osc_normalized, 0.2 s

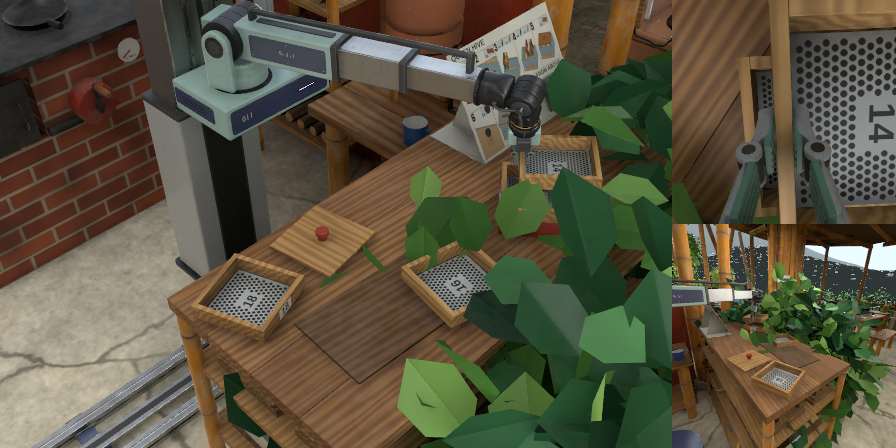R 740 285 962, -15 30 -94, 81 59 6, 11. Base. Camera 1552 -1044 2082, -56 50 -66, 69 72 -4

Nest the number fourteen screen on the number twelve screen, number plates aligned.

[-0.007, -0.061, -0.012, 0.000, 0.000, 0.000, 1.00, 0.000, 0.000, 0.000]
